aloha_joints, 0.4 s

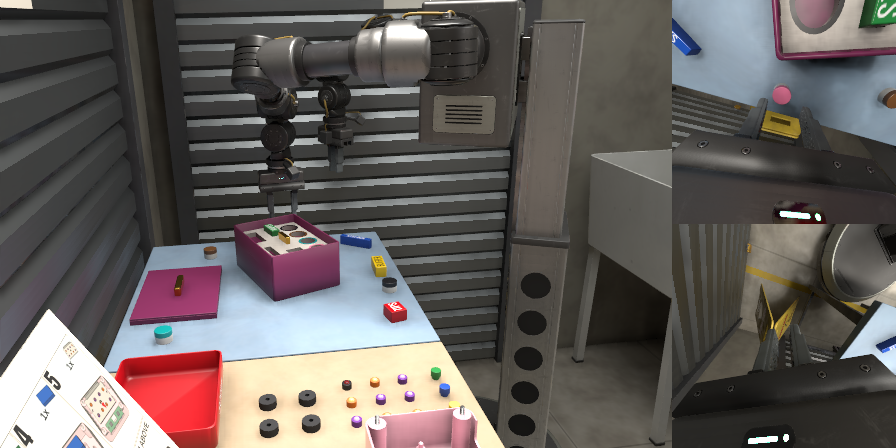R joints 94 40 -113 114 -70 -5 -75, 461 -281 132, 0 0 -100, -84 54 0, 19. L joints 88 0 -116 83 -64 1 116, 502 27 77, 0 0 -100, 85 52 0, 45. Torso joints 807. Base. Camera -83 1327 553, 30 -89 -33, -95 -32 -2
[1.537, -0.005, -2.029, 1.452, -1.112, 0.021, 2.019, 0.41, 1.638, 0.700, -1.973, 1.983, -1.221, -0.095, -1.313, 0.17, 0.807, 0.000, 0.000, 0.000]

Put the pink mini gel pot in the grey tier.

[1.462, -0.031, -2.086, 1.376, -1.050, -0.011, 1.981, 0.41, 1.638, 0.701, -1.973, 1.984, -1.221, -0.095, -1.313, 0.17, 0.806, 0.000, 0.000, 0.000]
